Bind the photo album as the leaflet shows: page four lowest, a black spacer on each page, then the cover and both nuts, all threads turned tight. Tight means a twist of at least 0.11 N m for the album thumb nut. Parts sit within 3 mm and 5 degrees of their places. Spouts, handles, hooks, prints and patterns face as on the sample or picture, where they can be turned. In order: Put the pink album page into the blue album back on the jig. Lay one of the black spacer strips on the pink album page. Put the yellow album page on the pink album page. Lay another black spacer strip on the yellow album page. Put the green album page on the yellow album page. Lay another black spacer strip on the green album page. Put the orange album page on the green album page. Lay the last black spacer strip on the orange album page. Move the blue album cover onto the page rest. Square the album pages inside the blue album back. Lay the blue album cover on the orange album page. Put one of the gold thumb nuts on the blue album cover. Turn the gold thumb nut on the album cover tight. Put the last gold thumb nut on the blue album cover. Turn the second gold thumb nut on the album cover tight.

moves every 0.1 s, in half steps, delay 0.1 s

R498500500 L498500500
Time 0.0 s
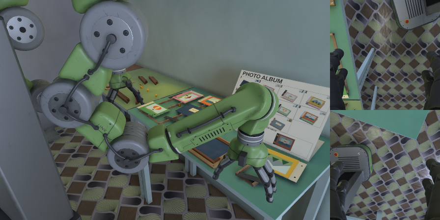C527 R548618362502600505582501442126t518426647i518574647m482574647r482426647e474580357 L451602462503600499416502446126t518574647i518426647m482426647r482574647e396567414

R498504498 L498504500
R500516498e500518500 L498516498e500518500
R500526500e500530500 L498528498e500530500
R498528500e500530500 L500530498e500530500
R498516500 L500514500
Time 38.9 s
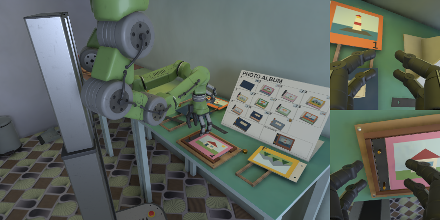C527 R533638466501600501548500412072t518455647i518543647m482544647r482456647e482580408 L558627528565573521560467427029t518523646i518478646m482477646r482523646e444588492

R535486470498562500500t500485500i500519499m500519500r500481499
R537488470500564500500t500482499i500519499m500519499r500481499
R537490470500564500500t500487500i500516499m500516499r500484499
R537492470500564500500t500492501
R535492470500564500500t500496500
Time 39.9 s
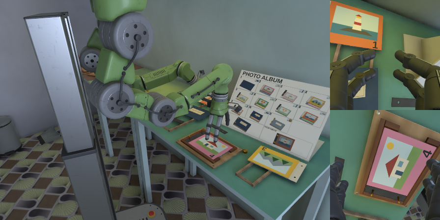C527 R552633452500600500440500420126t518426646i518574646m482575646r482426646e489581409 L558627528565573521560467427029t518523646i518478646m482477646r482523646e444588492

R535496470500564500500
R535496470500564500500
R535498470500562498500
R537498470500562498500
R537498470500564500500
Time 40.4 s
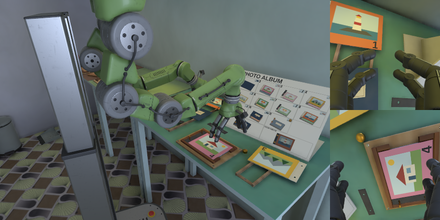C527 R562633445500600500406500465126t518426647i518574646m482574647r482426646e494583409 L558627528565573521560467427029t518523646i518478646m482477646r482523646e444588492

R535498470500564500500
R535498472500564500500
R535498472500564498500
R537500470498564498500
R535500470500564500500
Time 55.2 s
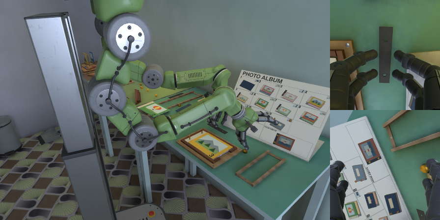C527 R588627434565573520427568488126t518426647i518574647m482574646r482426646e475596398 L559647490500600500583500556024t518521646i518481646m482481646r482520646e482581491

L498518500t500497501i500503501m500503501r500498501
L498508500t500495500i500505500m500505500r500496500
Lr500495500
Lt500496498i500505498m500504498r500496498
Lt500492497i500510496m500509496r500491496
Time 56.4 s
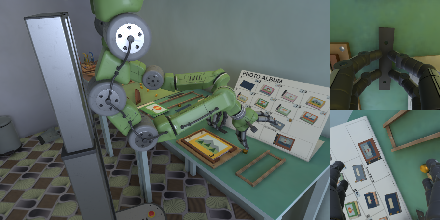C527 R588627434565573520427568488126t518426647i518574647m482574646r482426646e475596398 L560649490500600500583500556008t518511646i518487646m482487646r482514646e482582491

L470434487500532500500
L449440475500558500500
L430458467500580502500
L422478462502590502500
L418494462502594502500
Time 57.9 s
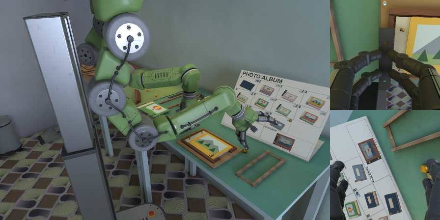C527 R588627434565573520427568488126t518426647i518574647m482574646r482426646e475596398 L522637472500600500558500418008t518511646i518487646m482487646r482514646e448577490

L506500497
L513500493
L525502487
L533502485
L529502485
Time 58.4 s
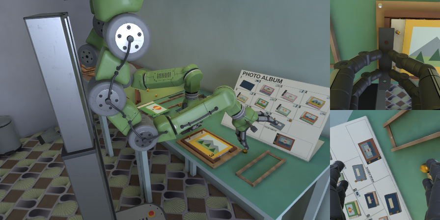C527 R587627434565573520427568488126t518426647i518574647m482574646r482426646e475596398 L526638470500600500558500418008t518511646i518487646m482487646r482514646e451577490

L519500490
L508504495
hold
L498506500
L498510500
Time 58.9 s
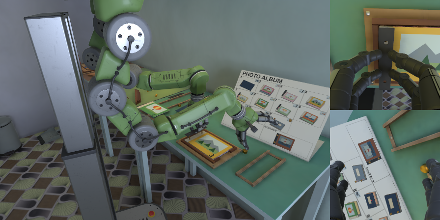C527 R588627434565573520427568488126t518426647i518574647m482574646r482426646e475596398 L530639468500600500558500418008t518511646i518487646m482487646r482514646e456578488

L498514500
L498514500
L498512500
L498510500
L498508500
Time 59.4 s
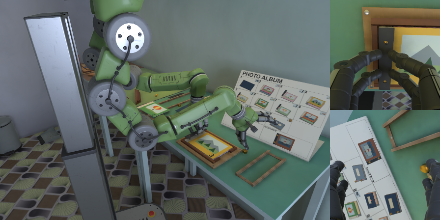C527 R588627434565573520427568488126t518426647i518574647m482574646r482426646e475596398 L530642468500600500558500418008t518511646i518487646m482487646r482514646e456579488

L498506500
hold
hold
hold
L498504500
L498508500
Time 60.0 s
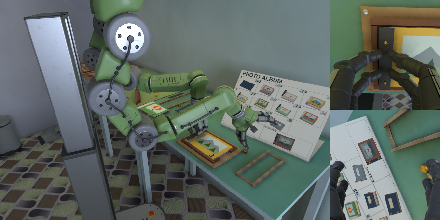C527 R588627434565573520427568488126t518426647i518574647m482574646r482426646e475596398 L530644468500600500558500418008t518511646i518487646m482487646r482514646e456580488

L498510500
L498510500m500522489
L498508500t500491496i500515493m500515493r500485493
L498502500t500503499i500501498m500501498r500498498
Lt500511500i500491500m500491500r500508500
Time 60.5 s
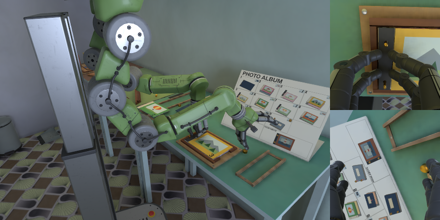C527 R588627434565573520427568488126t518426647i518574647m482574646r482426646e475596398 L530646468500600500558500418008t518511646i518487646m482487646r482514646e456581488

Lt500512501i500489501m500489501r500509501
Lt500511501i500489501m500489501r500510501
Lt500507501i500495500m500495500
Lt500505501i500498500m500499500r500506501
hold
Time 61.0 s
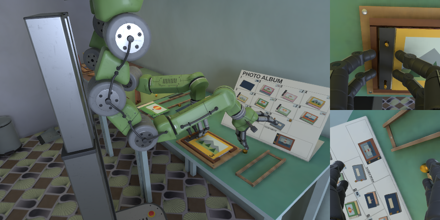C527 R588627434565573520427568488126t518426647i518574647m482574646r482426646e475596398 L530646468500600500558500418031t518524646i518477646m482477646r482522646e456581488

Lt500497499i500505499m500505499r500496499
L498498500t500491497i500513496m500513496r500487496
L498490500t500485495i500520493m500520493r500479493
R496498500 L498476502t500501501i500496501m500496501r500504501
R491496509 L501456510500496498500
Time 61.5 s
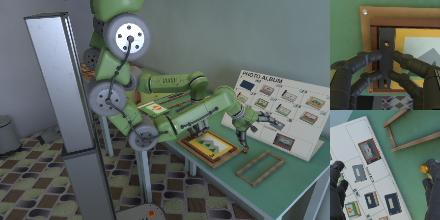C527 R588627434565573520427568488126t518426647i518574647m482574646r482426646e475596398 L530645468500600500558500418008t518514643i518491642m482491642r482509642e456580488

R486494520498498504500 L507438525502490496500
R474492537495498509500 L514432553505480493500r500506502
R464488556493498513500 L520434576509472489500e499488508
R450486576492496517500 L526438592509468487500e501500510
R443486590492496521500 L528438598508466485500
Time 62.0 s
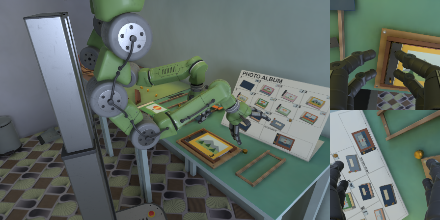C527 R581625443560578518423562485126t518426647i518574647m482574647r482426646e476595399 L534629480506600504570499428029t518523646i518478646m482478646r482523647e455576490

R438488597492496523500 L526440598508464485500
R436490597490494523500 L522440598508462483500e505500510
R436492597490494523500 L520440598508462481500e507506511
R436494597490494523500 L518440599508462479500
R436498597492494523500 L514442599506460479500
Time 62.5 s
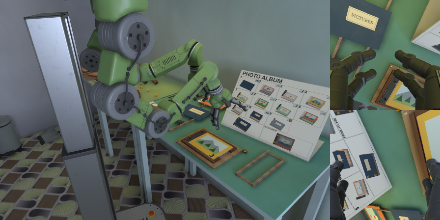C527 R565623468543589513414545477126t518426647i518574647m482574647r482426646e484591407 L541614506518597514589490455029t518523646i518477646m482478646r482523647e456577492

R436500597492494523500 L513444601504460477500
R438504597492494523500 L511444601503460476500
R438506597492494523500 L508446600503458476500
R438510595493494525500 L507444602503458472500
R437512593495496525500 L503446602501458470500
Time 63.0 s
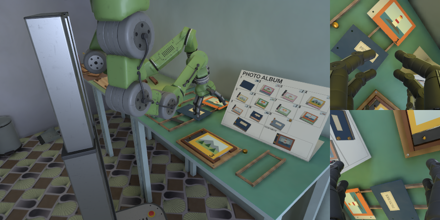C527 R548625493524597507408525470126t518426647i518574647m482574647r482426646e491584424 L544599533531592526595472488029t518523646i518477646m482478646r482523647e458577496

R437514593494496523500 L499446603499458468500
R439516591494494521500 L494448601497458468500
R448514580496494519500 L490450602496458464500
R458514563498496516500 L490452598494458462500
R470510541499498512500 L487460586494464466500
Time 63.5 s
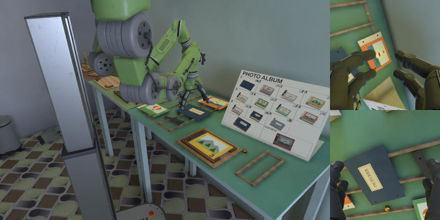C527 R532629515505600500406505465126t518426647i518574647m482574647r482426646e495576444 L543586561545581537580445524029t518523646i518477646m482478646r482523647e461578503

R482506524501498508500 L487466570495470472500
R491502509 L489476547496480478500
L493482527499488486500
L497490510499494494500
L498496502
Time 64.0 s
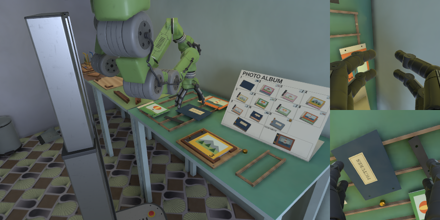C527 R528631520500600500407500464126t518426647i518574647m482574647r482426646e496573450 L541579576552573544561432541029t518523646i518477646m482478646r482523647e462580508

R500498498
hold
hold
hold
R500498496 L499496494
R499498494
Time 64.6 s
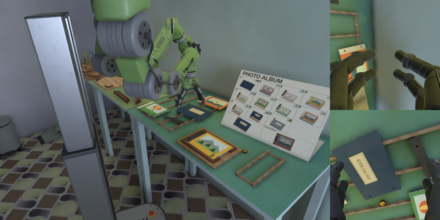C527 R528630520500600500407500464126t518426647i518574647m482574647r482426646e496573450 L541580576552573544561432541029t518523646i518477646m482478646r482523647e462580508

hold
R500498496 L498498496
hold
hold
B498502504
B492506517
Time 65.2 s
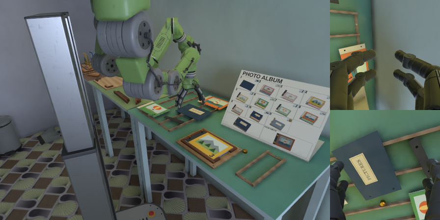C527 R529630520500600500407500464126t518426647i518574647m482574647r482426646e496573449 L541579576552573544561432541029t518523646i518477646m482478646r482523647e462580508

B484512535
B476517552
B471520562
L486498503500500498500 B468522567
B469521565
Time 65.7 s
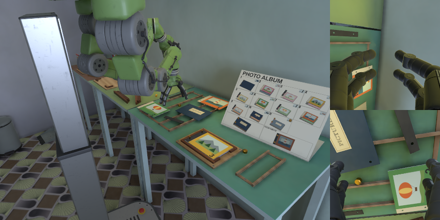C527 R502630537500600500414500450126t518426647i518574647m482574647r482426646e484573460 L506579593544573552554432550029t518523646i518477646m482478646r482523647e442580513

B473518556
B481513542
B490507523
hold
hold
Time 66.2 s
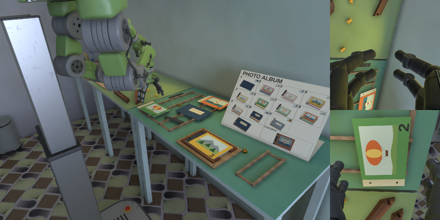C527 R473630548501600500422501437126t518426647i518574647m482574647r482426646e466573471 L467579605536573558545432558029t518523646i518477646m482478646r482523647e415580517

hold
hold
hold
hold
hold
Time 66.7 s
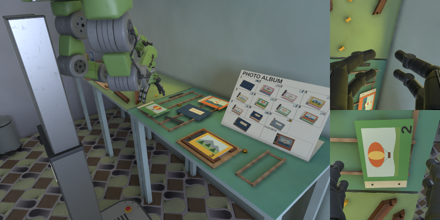C527 R475630548500600500422500437126t518426647i518574647m482574647r482426646e466573471 L470579605536573558546432558029t518523646i518477646m482478646r482523647e415580516

hold
hold
hold
R500504498
R498512498
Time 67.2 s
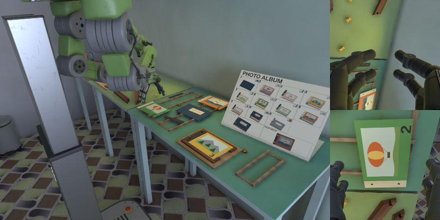C527 R475631548500600500422500437126t518426647i518574647m482574647r482426646e466573471 L470579605536573558546432558029t518523646i518477646m482478646r482523647e415580517

R500524498
R502530500
R504530498
R504520498
hold
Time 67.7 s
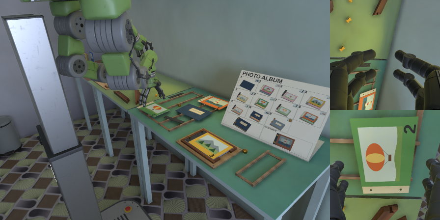C527 R475637549500600500422500437126t518426647i518574647m482574647r482426646e466575472 L469579605536573558546432558029t518523646i518477646m482478646r482523647e415580516

hold
hold
hold
hold
R500506498
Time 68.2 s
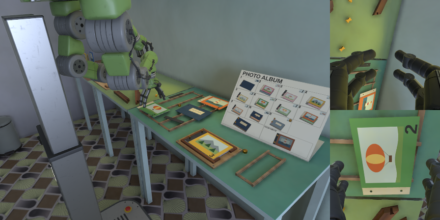C527 R475638549500600500422500437126t518426647i518574647m482574647r482426646e466575472 L469579605536573558546432558029t518523646i518477646m482478646r482523647e415580516

R498516498
R498532496
R498540496
R498542496
R498534498
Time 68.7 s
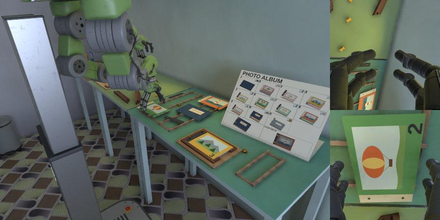C527 R475645549500600500422500437126t518426647i518574647m482574647r482426646e466577472 L469579605536573558546432558029t518523646i518477646m482478646r482523647e415580516

R500522496
R500514496
hold
R500502498
hold
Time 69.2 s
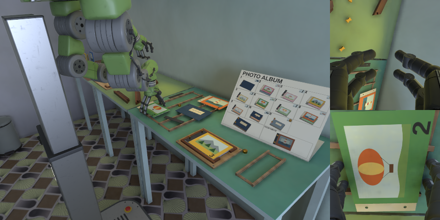C527 R475650549500600500422500437126t518426647i518574647m482574647r482426646e466578472 L469579605536573558546432558029t518523646i518477646m482478646r482523647e415580516

Rt500505500i500495500m500495500r500506500
hold
Rm500495500r500506500
Rt500502500i500501500r500501500
Rt500503501i500494502m500493502r500508502
Rt500508503i500485504m500486504r500515504
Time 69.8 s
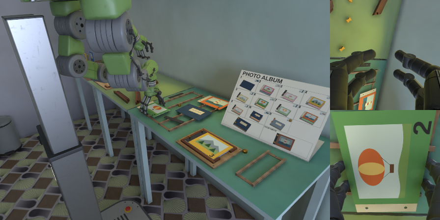C527 R475650549500600500422500437124t518431647i518571647m482570646r482431646e466578472 L469579605536573558546432558029t518523646i518477646m482478646r482523647e415580516

Rt500512503i500480504m500479504r500521504
Rm500480504
Ri500483504m500481504r500520504
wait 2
R500488496
R500474496
R501452494
R507436485
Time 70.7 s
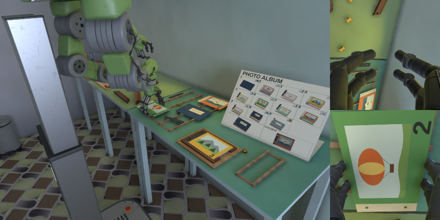C527 R475648549500600500422500437120t518432648i518568648m482568647r482433647e466578472 L469579605536573558546432558029t518523646i518477646m482478646r482523647e415580516

R526436457
R545448427498502502500
R559464405
R564474401498502500500
R566484399
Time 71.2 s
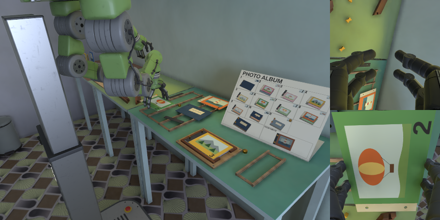C527 R483634536499600501422500438120t518432648i518568648m482568647r482433647e468580460 L469579605536573558546432558029t518523646i518477646m482478646r482523647e415580516

R564486399498502498500
R564490399
R564494399498502500500
R566498397
R566500397498502500500
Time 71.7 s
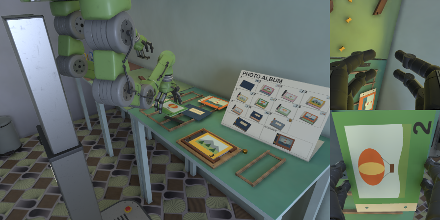C527 R500631511500600501421500439120t518432648i518568648m482568647r482433647e471584441 L469579605536573558546432558029t518523646i518477646m482478646r482523647e415580517

R566502397
R566504399498502498500
R566506399
R564508399498502498500
R564512399
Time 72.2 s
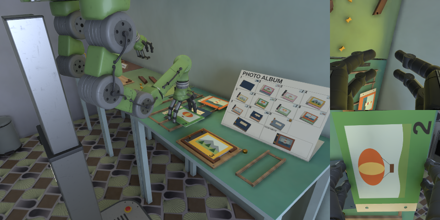C527 R518631486500600501420500440120t518432648i518568648m482568647r482433647e470585428 L469579605536573558546432558029t518523646i518477646m482478646r482523647e415580517

R564514399
R564516399498502500500e502496480
R564518399m500480504e507496485
R564520399498502498500e513500489
R560522403e517504490
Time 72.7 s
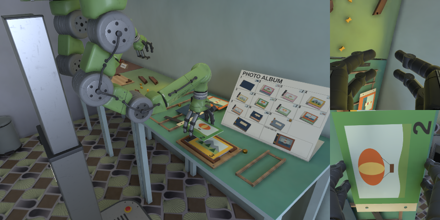C527 R534635461499600501419500441120t518432648i518568648m482568647r482433647e470584421 L469579605536573558546432558029t518523646i518477646m482478646r482523647e415580516

R553520414e519502492
R545516429e521502494
R531512449498502498500e518502496
R519506468e512500497
R508502483
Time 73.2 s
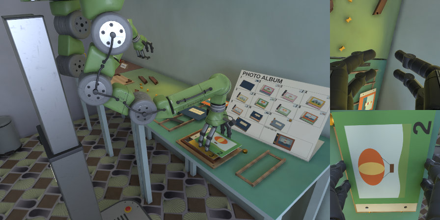C527 R548640442499600500419500442120t518432648i518568648m482568647r482433647e474585419 L470579605536573558546432558029t518523646i518477646m482478646r482523647e415580516

R501500494500500500500
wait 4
R498498500
hold
hold
hold
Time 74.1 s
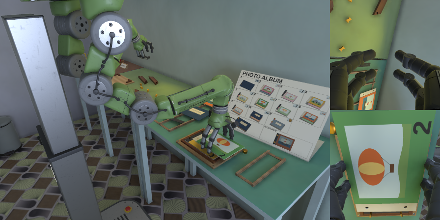C527 R549640440500600500418500442120t518432648i518568648m482568647r482433647e475585419 L470579605536573558546432558029t518523646i518477646m482478646r482523647e415580516

R495500507
R489500513
R480500524
R473500533
R472502539
R474502539
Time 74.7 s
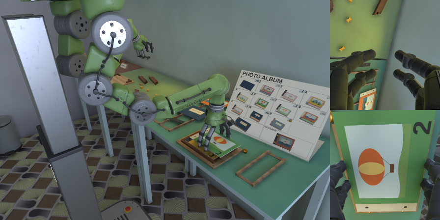C527 R545640445500600500418499442120t518432648i518568648m482568647r482433647e473585420 L470579605536573558546432558029t518523646i518477646m482478646r482523647e415580516

R479502530t500510502i500484503m500479504
R486500520
R493502507
R496504500
R498508498
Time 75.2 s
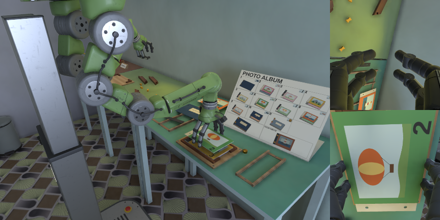C527 R541641452500600500418500442120t518432647i518568647m482568647r482432647e471586420 L469579605536573558546432558029t518523646i518477646m482478646r482523647e415580516

R498510498
R498512498
R500512498
R500512500
R498512500
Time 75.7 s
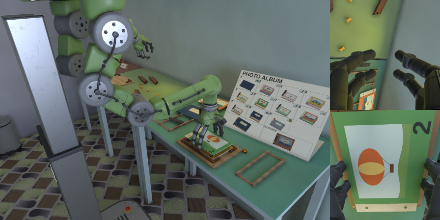C527 R541644452500600500418500442120t518432647i518568647m482568647r482432647e471587420 L469579605536573558546432558029t518523646i518477646m482478646r482523647e415580516

R498510498500500498500
R498506498
R498504498
hold
hold
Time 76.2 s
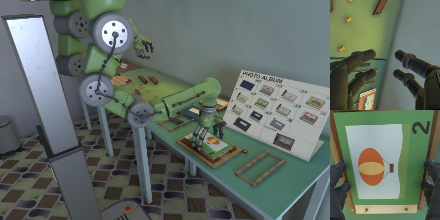C527 R541646451500600500418500442120t518432647i518568647m482568647r482432647e471588420 L470579605536573558546432558029t518523646i518477646m482478646r482523647e415580516

hold
R498496500498500496500
R498492500495500494500
R498490498493500495500
R498492498493500495500
hold
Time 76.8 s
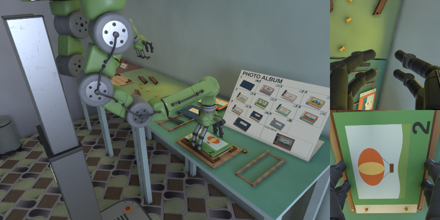C527 R541645451502600497418500442120t518432647i518568647m482568647r482432647e470588420 L469579605536573558546432558029t518523646i518477646m482478646r482523647e415580516

R500500500
R500504498
R500506498
R498506498
R498504500
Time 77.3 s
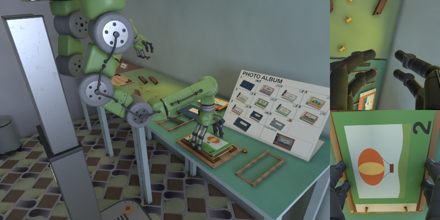C527 R541645451504600496418501442120t518432647i518568647m482568647r482432647e470588420 L469579605536573558546432558029t518523646i518477646m482478646r482523647e415580516

hold
hold
hold
Rt500505502i500493502m500490503r500510503 L503502492498500500500
Rt500501500i500500501m500500501r500500501 L510508483496500502500
Rt500499500i500501500m500501500r500499500 L523516467492500505500
